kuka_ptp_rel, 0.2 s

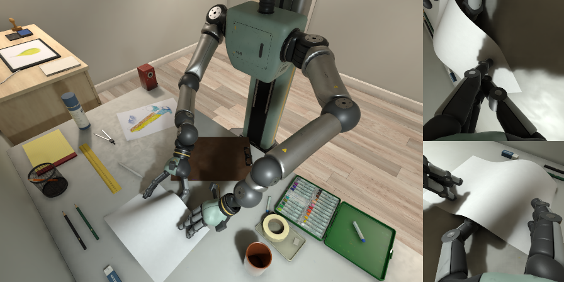R joints 51 -7 -52 61 -11 -48 125, 766 181 19, 75 36 -56, 51 -84 15, 86, tips 0 -24 144, 23 74 147, 0 80 145, -23 75 146. L joints 87 47 -99 65 -40 15 75, 769 314 15, 51 -40 -76, -59 48 -65, 0, tips 0 -25 141, 23 -9 155, 0 -38 158, -23 -9 155. Torso joints 549. Camera 941 553 722, -49 -48 -73, -70 72 0

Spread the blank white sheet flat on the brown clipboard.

R: PTP_REL {A1 0.81, A2 -0.10, A3 -0.59, A4 -0.35, A5 -0.82, A6 -0.69, A7 -1.07}
R: GRIP(86.6)
R: SET_ring({ring_x 0.0, ring_y -0.9, ring_z 0.1})
L: PTP_REL {A1 0.02, A2 0.01, A3 0.02, A4 0.02, A5 -0.07, A6 0.06, A7 0.02}
L: SET_ring({ring_x 0.0, ring_y 1.2, ring_z 0.4})
